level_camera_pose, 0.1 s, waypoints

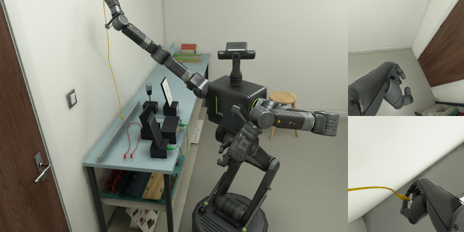R -368 168 1864, 11 -44 89, -61 -74 -29, 0, tips 18 36 106, 19 57 107, 6 45 63, -10 43 56, -22 42 51. L 138 692 936, -60 70 40, 25 -31 92, 14, tips 17 -27 106, 17 -67 107, 6 -44 74, -10 -41 67, -22 -39 60. Base. Camera 1078, -2 47 88, 100 5 0
R408542716511456589439426471000t500500500i500500500m500500500r500500500l500500500 L534673484440570540525469592014t500500500i500500500m500500500r500500500l500500500 B500500500

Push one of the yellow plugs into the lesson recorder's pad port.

R408542717511457589439426471000t503522487i506478481r499500500l501500501 L535673485440570540526470592014m500500499l500500499 B459466495
